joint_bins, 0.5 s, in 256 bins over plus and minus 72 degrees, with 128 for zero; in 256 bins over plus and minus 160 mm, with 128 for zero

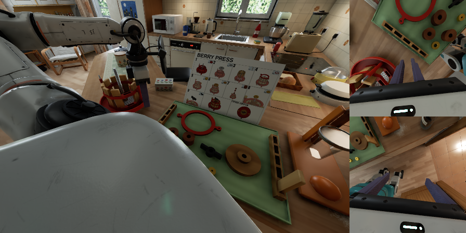R joints -13 130 48 106 137 -103 43, 330 -280 347, 0 0 -100, 0 -100 0, 128. L joints 54 122 -51 123 -71 87 -7, 234 496 148, -1 0 -100, -24 -97 0, 24. Torso joints 398. Base. Head 58 44. Camera 113 69 471, 38 61 -69, 85 -53 0

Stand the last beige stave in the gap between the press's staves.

128 128 128 128 128 128 128 255 114 84 155 140 113 144 195 56 128 128 128 128 128 128
